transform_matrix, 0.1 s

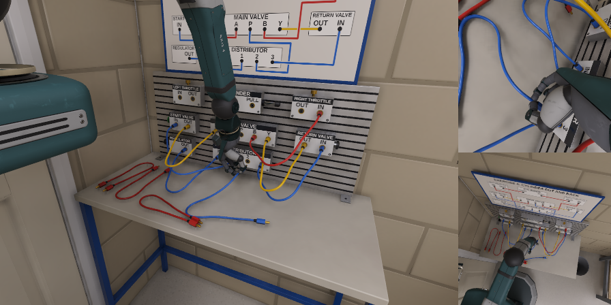R 587 -100 85, 10 -62 -78, 36 76 -55, 0, tips 18 38 106, 20 54 108, 7 45 63. Camera -59 -391 466, 81 43 -39, 47 -88 2
matrix: -0.929 0.355 0.101 0.587 0.222 0.755 -0.617 -0.100 -0.295 -0.551 -0.781 0.085; gripper: 0.000; thumb: 0.018 0.038 0.106; index: 0.020 0.054 0.108; middle: 0.007 0.045 0.063

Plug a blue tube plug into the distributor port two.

matrix: -0.962 0.213 0.170 0.595 0.062 0.777 -0.626 -0.097 -0.265 -0.592 -0.761 0.078; thumb: 0.019 0.048 0.101; index: 0.021 0.044 0.102
